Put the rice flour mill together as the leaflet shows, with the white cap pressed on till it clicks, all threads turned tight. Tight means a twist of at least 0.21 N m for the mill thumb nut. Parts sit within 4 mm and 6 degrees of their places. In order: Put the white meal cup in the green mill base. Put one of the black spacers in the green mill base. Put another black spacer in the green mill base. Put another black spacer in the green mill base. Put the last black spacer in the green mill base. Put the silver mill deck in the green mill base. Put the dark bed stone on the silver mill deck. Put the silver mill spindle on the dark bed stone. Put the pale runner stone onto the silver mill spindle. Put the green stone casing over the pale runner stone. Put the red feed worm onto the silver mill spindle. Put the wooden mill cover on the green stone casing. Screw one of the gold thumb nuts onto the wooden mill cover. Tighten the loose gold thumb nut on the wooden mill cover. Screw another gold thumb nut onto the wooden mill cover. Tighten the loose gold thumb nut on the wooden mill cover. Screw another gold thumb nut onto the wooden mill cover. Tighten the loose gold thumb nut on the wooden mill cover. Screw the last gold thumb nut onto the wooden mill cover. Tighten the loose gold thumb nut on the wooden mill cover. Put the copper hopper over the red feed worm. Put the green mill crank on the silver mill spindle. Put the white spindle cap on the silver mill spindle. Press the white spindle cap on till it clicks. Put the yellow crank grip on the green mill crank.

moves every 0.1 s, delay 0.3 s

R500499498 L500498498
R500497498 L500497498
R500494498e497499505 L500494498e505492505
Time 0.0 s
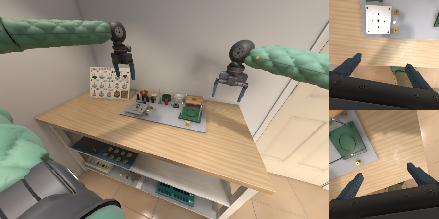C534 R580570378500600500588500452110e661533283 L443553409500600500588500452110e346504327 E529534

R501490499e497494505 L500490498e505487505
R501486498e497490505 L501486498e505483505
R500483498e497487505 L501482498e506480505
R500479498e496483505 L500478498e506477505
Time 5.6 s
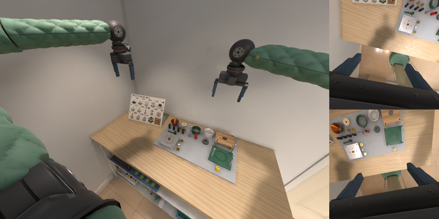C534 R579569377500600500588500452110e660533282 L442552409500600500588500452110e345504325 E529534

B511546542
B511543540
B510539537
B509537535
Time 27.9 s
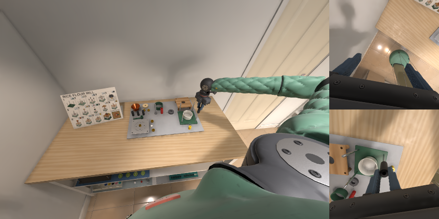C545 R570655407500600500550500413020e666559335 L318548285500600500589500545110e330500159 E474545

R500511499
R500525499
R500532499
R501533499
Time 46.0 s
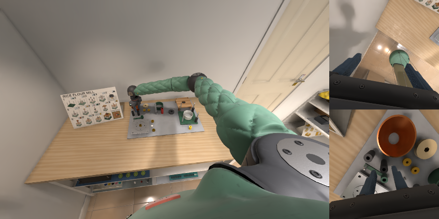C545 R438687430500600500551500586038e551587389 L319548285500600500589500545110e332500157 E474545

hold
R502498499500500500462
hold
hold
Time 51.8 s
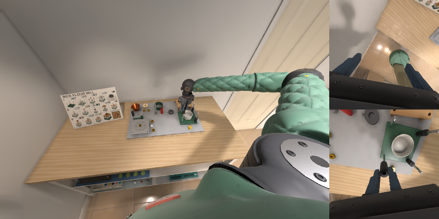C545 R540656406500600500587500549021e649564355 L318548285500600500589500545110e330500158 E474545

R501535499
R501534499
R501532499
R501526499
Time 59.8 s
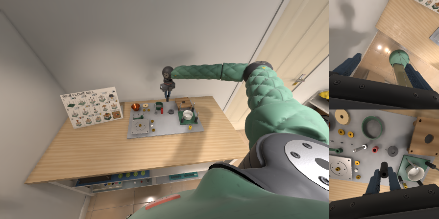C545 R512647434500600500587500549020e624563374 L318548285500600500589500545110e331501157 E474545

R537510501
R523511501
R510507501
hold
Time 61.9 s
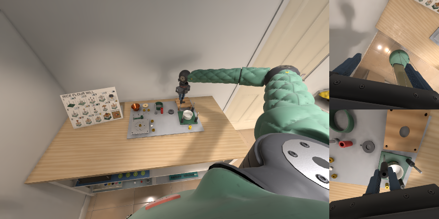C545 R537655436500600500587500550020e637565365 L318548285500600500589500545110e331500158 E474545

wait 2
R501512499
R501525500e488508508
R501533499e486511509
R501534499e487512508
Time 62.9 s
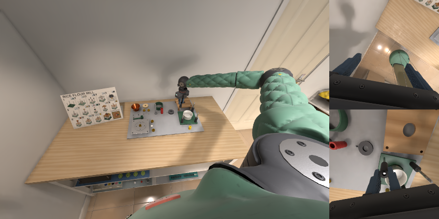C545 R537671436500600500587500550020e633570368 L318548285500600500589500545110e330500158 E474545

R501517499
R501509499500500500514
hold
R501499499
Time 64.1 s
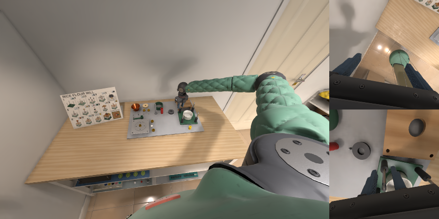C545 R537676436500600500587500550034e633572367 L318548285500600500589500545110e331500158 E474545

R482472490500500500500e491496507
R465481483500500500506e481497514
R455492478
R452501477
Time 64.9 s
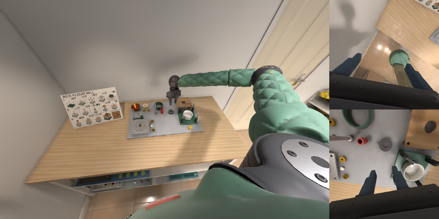C545 R513661425500600500587500550040e624569374 L318548285500600500589500545110e331500158 E474545

R455512477
R454513478
R455514478
R454515477
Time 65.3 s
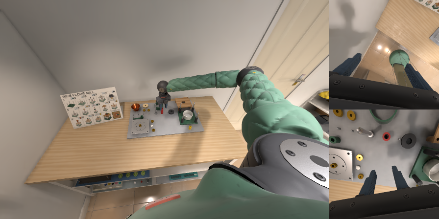C545 R492667415500600500587500550040e609573381 L318548285500600500589500545110e331500158 E474545

R456515478
R456514478
R456515477e451514509
R456516477
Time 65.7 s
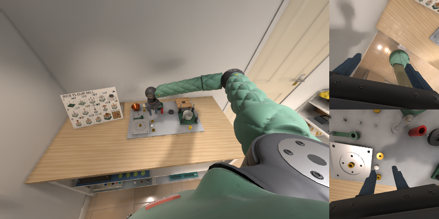C545 R472674405500600500587500550040e592579386 L318548285500600500589500545110e331500158 E474545

R461513481
R467511483
R483505491
R496501497
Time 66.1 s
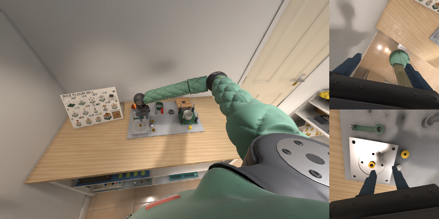C545 R453681396501600500587500550040e573585389 L319548285500600500589500545110e332500158 E474545

R502499500
hold
hold
hold
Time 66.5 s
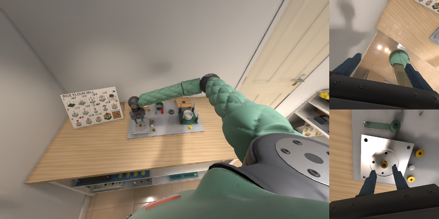C545 R449682393500600500587500550040e569587389 L319548285500600500589500545110e332500158 E474545

hold
R501499500
hold
hold
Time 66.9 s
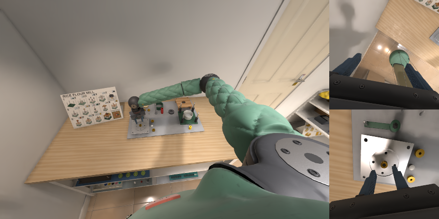C545 R448682393500600500587500550040e569587389 L319548285500600500589500545110e332500158 E474545

hold
R502511500
R502523500
R502526499
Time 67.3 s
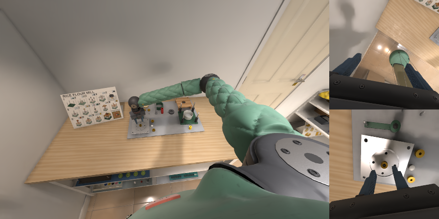C545 R449682394500600500587500550040e569587389 L319548285500600500589500545110e332500158 E474545

R501520500
R501514499
R501506499
R502502499
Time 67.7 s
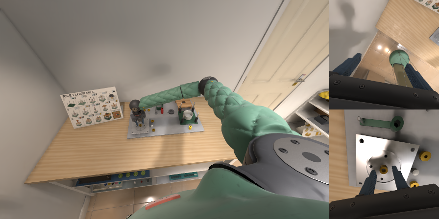C545 R449693394500600500587500550040e567592388 L319548285500600500589500545110e332500158 E474545

R502500499
hold
R501498500500500500460
hold
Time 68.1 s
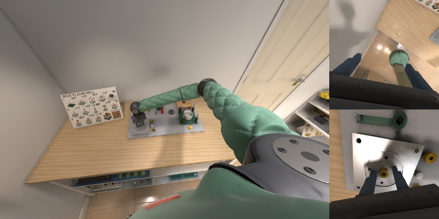C545 R449695393500600500587500550040e567593387 L319548285500600500589500545110e332500158 E474545

hold
hold
R502497499
R502490499
R503480500
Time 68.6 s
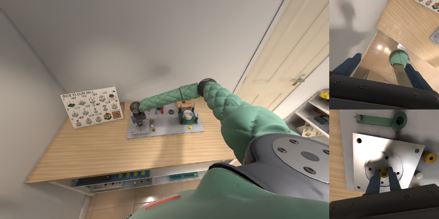C545 R449695394500600500587500550020e567593387 L319548285500600500589500545110e332500158 E474545

R512467503
R524459505
R536460508500501500500
R542466510
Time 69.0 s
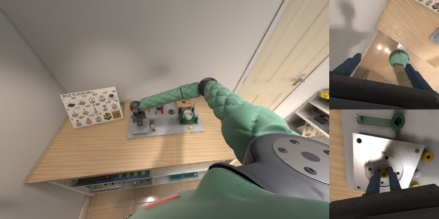C545 R450690393500600500587500550020e571589388 L319548285500600500589500545110e332500157 E474545

R546473511
R547476512500501500500
R549478513e539485491
R549480512e537484490
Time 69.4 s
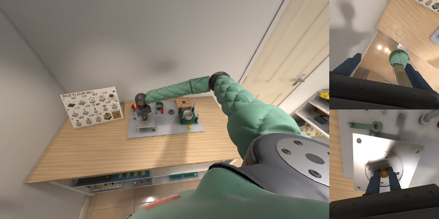C545 R465675398500600500587500549020e588581387 L319548284500600500589500545110e332500157 E474545

R549482512e537486488
R551483512500501500500e538490485
R550484512e536490484
R551485513500501500500e535489483
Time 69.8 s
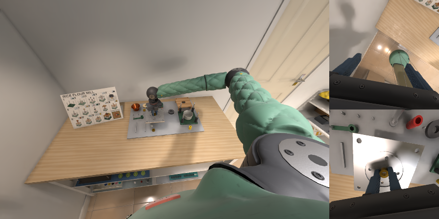C545 R486666403500600500587500549020e608573381 L319548285500600500589500545110e331500157 E474545

R551487513e534489482
R550489511500501500500
R551489512
R552490513
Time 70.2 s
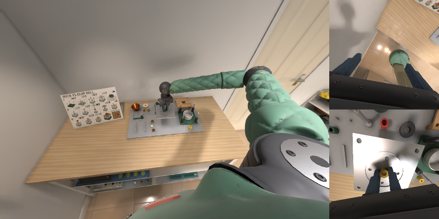C545 R507661409500600500588500547020e626568373 L318548285500600500589500545110e331500158 E474545

R551492513500501500500
R550494512
R551497512
R548501511500501500500e517495484
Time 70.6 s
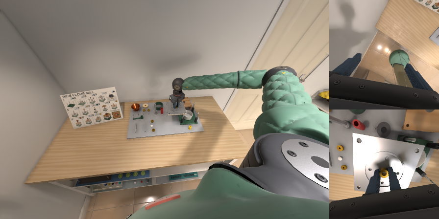C545 R529657415500600500588500547020e641565362 L318548285500600500589500545110e331500158 E474545

R536505508e509498491
R522508505e503501497
R510505502e498501502
hold
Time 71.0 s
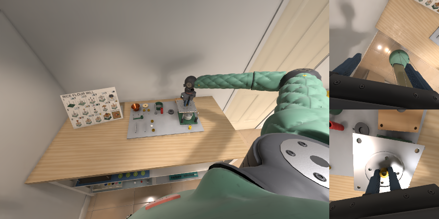C545 R550658421499600500589501545020e651563353 L318548285500600500589500545110e330500158 E474545

hold
hold
R500497498
hold
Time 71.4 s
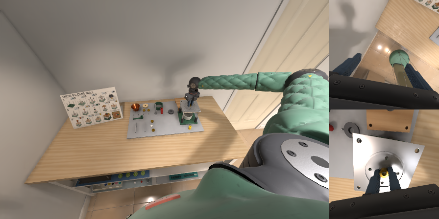C545 R554661422500600500589500545020e652563352 L318548285500600500589500545110e330500158 E474545

R500497498
R499497498
hold
hold
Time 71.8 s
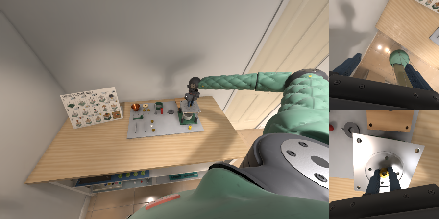C545 R554661422500600500589500545020e652563352 L318548285500600500589500545110e330500158 E474545

hold
R500500499501500500500
R500504499
R500505498
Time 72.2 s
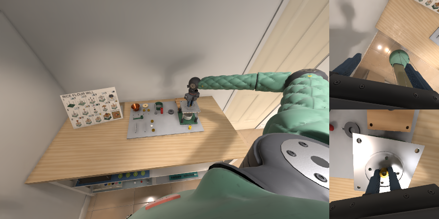C545 R554661422500600500589500545020e652563352 L318548285500600500589500545110e330500158 E474545

R500503499
R500501499
hold
hold
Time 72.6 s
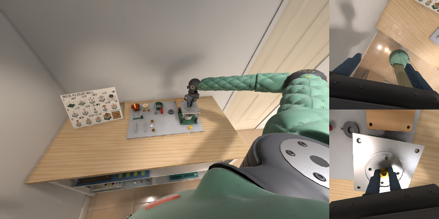C545 R554664422500600501589500545020e651564353 L318548285500600500589500545110e330500158 E474545

hold
R500507499
R500518499
R500524499
R501524499
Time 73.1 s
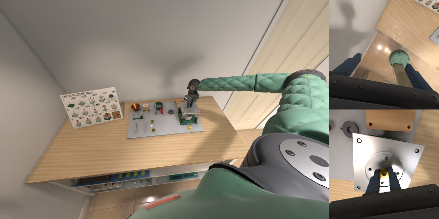C545 R554664422500600501589500545020e651564353 L318548285500600500589500545110e330500158 E474545

R501521499
R500514498
R500508498
R501506498500500501514
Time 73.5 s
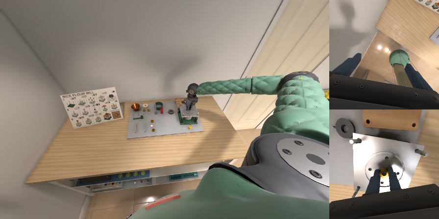C545 R554676422500600500589500545020e648568355 L318548285500600500589500545110e330500158 E474545

hold
R501499499500500500500
hold
R500497500
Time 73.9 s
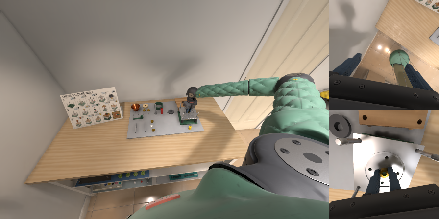C545 R554681422499600501589501545030e647569356 L318548285500600500589500545110e330500158 E474545

R499485500
R497472501500499500538
R488463505500497500500
R476462510500494500500e484494516
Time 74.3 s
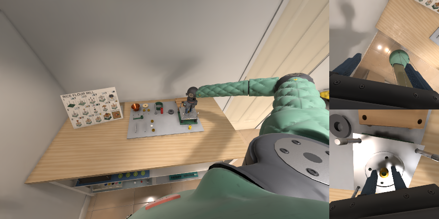C545 R554680422499600500589501545034e648568356 L318548285500600500589500545110e330500158 E474545

R466468515500492500500e475494524
R461478518500491499500
R457488520500490499500
R456498521500489500500
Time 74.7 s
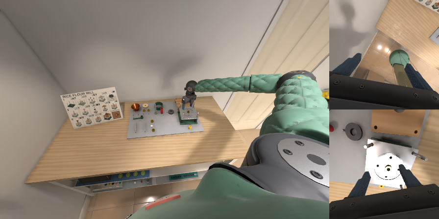C545 R546665426499600501586501551072e643565360 L318548285500600500589500545110e330500159 E474545

R459510520500490500500
R465522516500492500500
R475533511501494500500
R485539507501496500500
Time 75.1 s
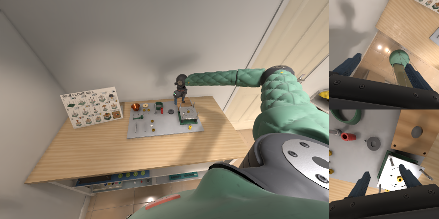C545 R527661435500600500577500564072e628567372 L318548285500600500589500545110e331500158 E474545

R492535504501497500500
R498526501e482512507
R500514500
hold
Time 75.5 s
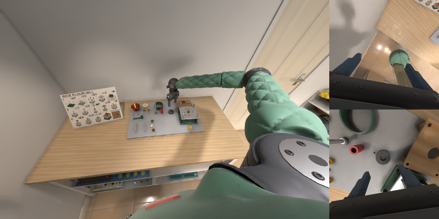C545 R517677439500600500571500570072e617575377 L318548284500600500589500545110e331500157 E474545

R501499499
hold
hold
hold
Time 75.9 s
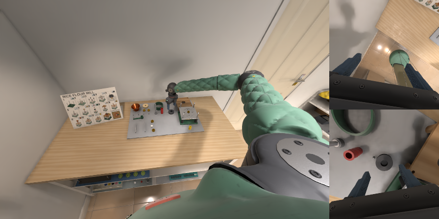C545 R516683440500600500571499571072e615576377 L318548284500600500589500545110e331500157 E474545

R502499500
R503499500
hold
hold
hold
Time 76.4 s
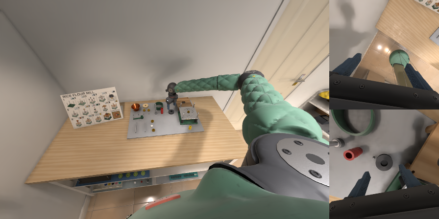C545 R517682440500600501571499571072e616576377 L318548285500600500589500545110e331500158 E474545

R501514500
R501529500
R500535499
R500530499
R502522499
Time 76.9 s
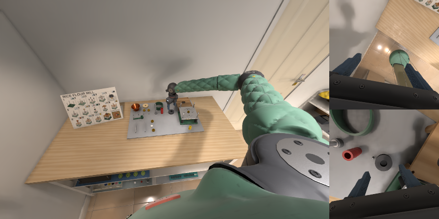C545 R517687440500600500571499571072e614579378 L318548285500600500589500545110e331500158 E474545

R501511499
R501502499
hold
R501499499500500500460
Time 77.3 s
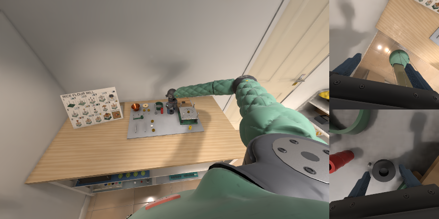C545 R517699440500600500571499571072e611584378 L318548285500600500589500545110e331500157 E474545

R501499500500500500460
R501499500500500500460
R501499499500500500460
R501498499500500500490
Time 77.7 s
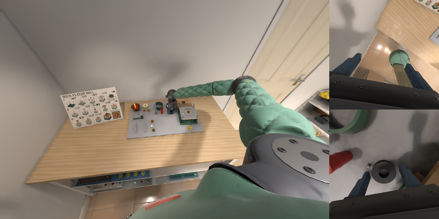C545 R517699440500600501571499571067e610584378 L318548285500600500589500545110e331500158 E474545

R501491499500500501490
R501483499500500501490
R502476499500500500500
R501472499e498489504
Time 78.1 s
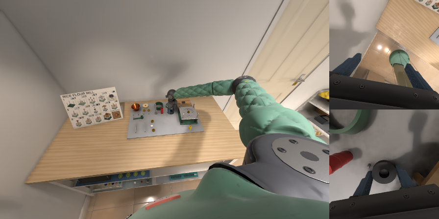C545 R517699440500600500571500571057e611584378 L318548285500600500589500545110e331500157 E474545

R501465500
R503459499500501500500
R507454496500502500500
R512450494500503500500
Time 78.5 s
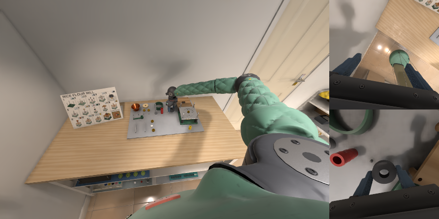C545 R517688440500600500571500571057e615577377 L318548284500600500589500545110e331500157 E474545

R519452490499505500500
R528458487499508500500
R537472483500511500500e530486482
R543485479500513500500
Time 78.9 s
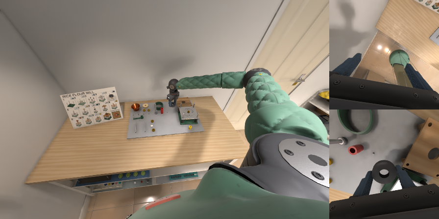C545 R520668438500600501573499568057e624569373 L318548284500600500589500545110e331500157 E474545

R545500477499513500500
R544513479499513500500
R540525481500512500500
R533530483500510500500
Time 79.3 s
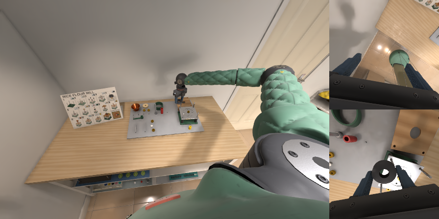C545 R536658430500600501584500554057e640565363 L318548285500600500589500545110e331500158 E474545

R522527488500506500500
R512521494500503500500
R504511497
hold
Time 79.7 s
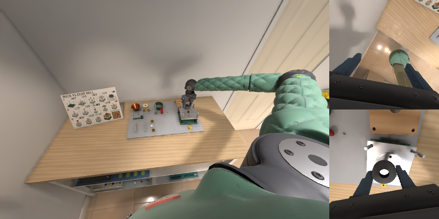C545 R552670423500600500592500539057e648567355 L318548285500600500589500545110e330500158 E474545

hold
R500498498
hold
hold
